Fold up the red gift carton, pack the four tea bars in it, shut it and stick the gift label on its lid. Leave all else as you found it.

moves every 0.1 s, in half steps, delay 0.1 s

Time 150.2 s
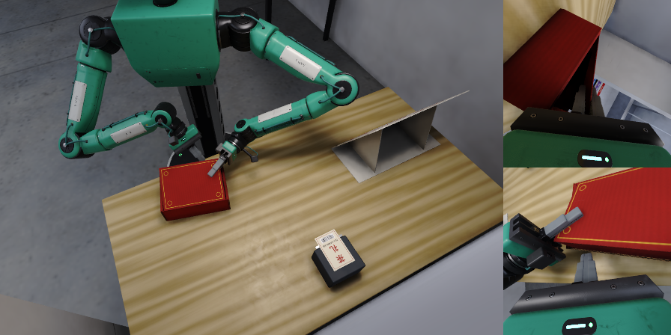C556 R445721405549581469416534458000e331706416 L454721387440523423508406466008e568664433

R461450483520514519500 L499502503
R470466470516512514500
R479482457509508509500
R485496447
R489506445
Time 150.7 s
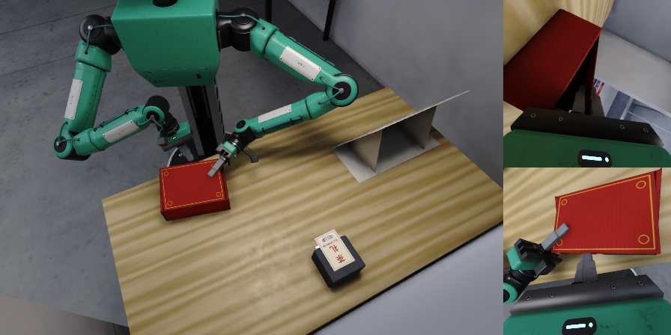C556 R437712398534591476408527471000e333698409 L454721387440521423508406468008e568664433

R492516461500500500500
R497520484
R499514498
R499504503
hold
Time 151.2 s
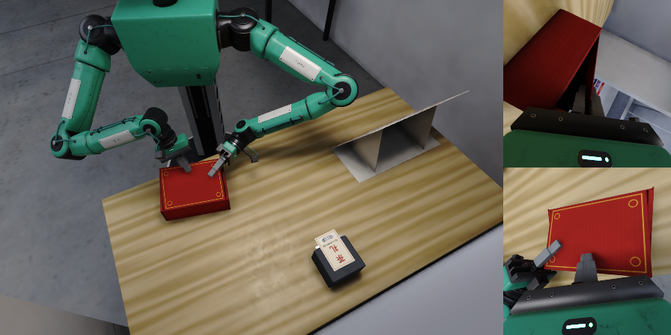C556 R436715390534591477408527472000e331698410 L454721387440522423508406468008e568664433

hold
L499498503504500503514
L503496505
L527492518502500504500e528502544
Re498494496 L551488531e552496579
L569484537e559478594
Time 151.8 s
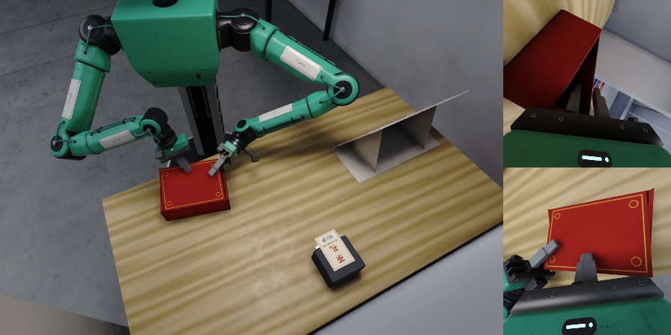C556 R436715390534591477408527471000e331698410 L456721388440522423508406466022e570664436

R499502503 L576478532
R495512507 L578474524
R492524511 L575474517
R492532511500498500500 L547482510
R494534510 L516492506
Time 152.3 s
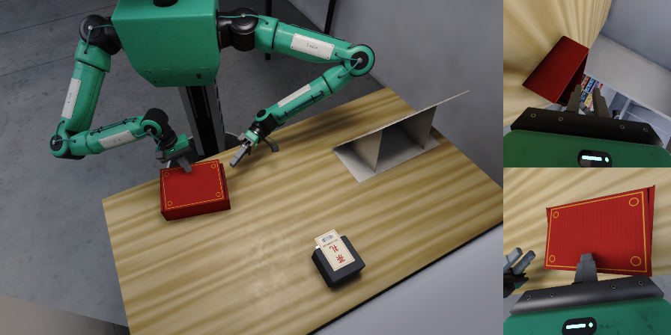C556 R435717391534591477408527471000e330699411 L475715396439522423509406467022e584655463

R497534508
R496536506
R497526504
R497514504
R497506504
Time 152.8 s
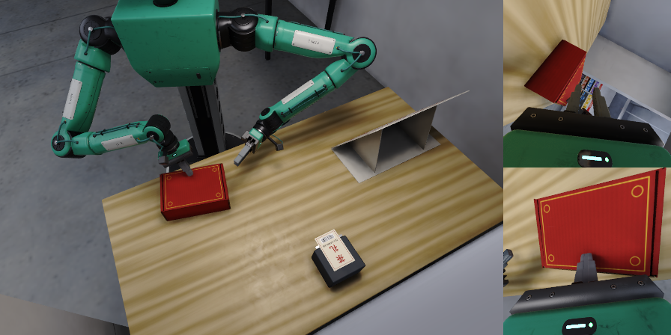C556 R435726392534591477408527471000e328702414 L478715396439522423509406467022e585654467

hold
hold
R498478501 L513488489497502495510
R495454498501500502500 L532482475494504487500
R476432483504502505500 L560486455485510465500
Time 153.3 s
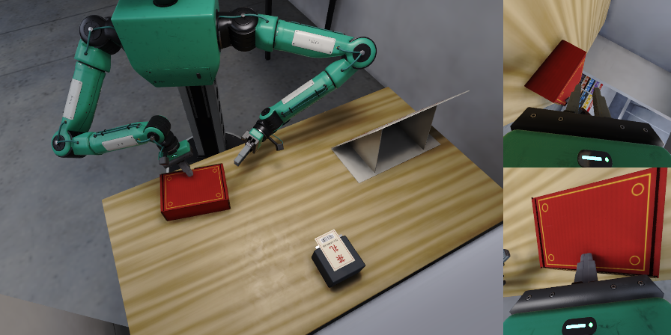C556 R435726392534591477408527471000e328702414 L478714396439522424508406467032e585653468

R453428467512502510500 L582498440475516443500
R425442445519504515500 L593506430469520431500
R410464433526506521500 L596510431467522427500
R409476431527506523500e471444481 L595510434466522425500
R417478438524504522500e473436477 L592510438467522427500
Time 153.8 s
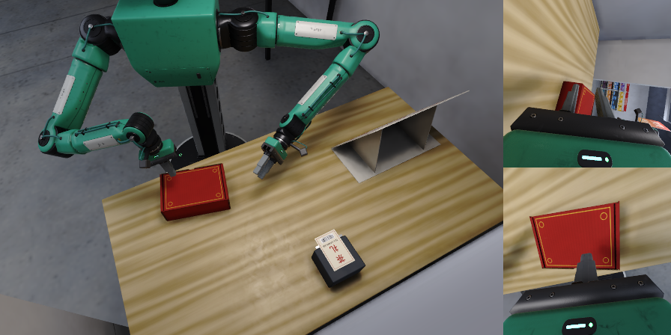C556 R421711381524596488405520476000e324691408 L499714381442535426458410490032e587647478

R439482456519504515500e477436480 L586508443469520431500
R458488474512504510500e483444484 L579504448470518434500
R478492486505502506500e490464489 L574502451468518433500
L576502450468520429500
L572500452468522429500
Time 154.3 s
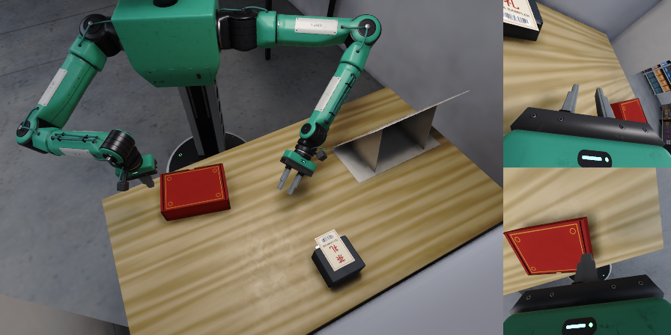C556 R407707370511599502402511482000e318677404 L521716366454547424415452522032e587642477

L566498457469520431500
L563494460469518431500
L560490464468520429500
L555488467466522425500
L551486468466522425500
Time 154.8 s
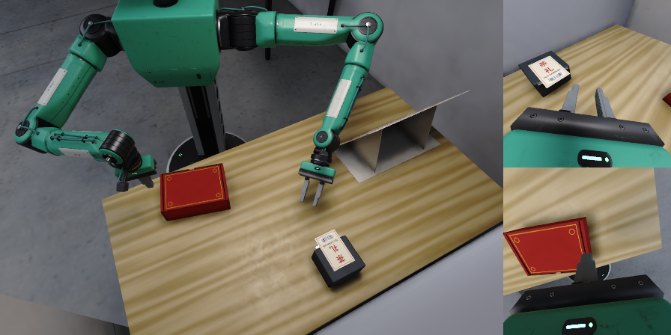C556 R407707370511599502402511482000e318676404 L539716355470549418411518543032e587639472

L547482473467520427500e501512497
Re503504501 L542478477467520427500e502524508
Re504502500 L537478484468520429500e503528510
Re503502501 L528478489469520433500e502522508
L517482494473516444500e499518507
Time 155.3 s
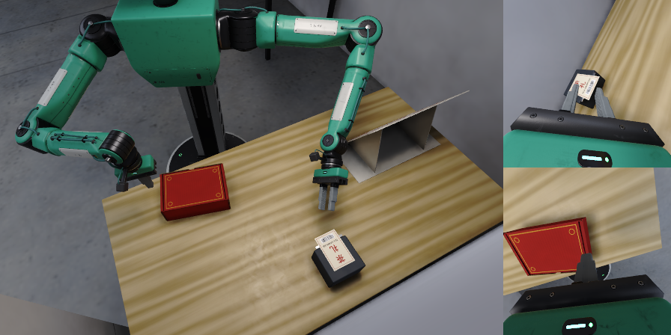C556 R407707370511599502402511482000e319677404 L552712347483539409454578542032e587642473

L510484497481512460500e498510505
L504488500489508477500
hold
hold
hold
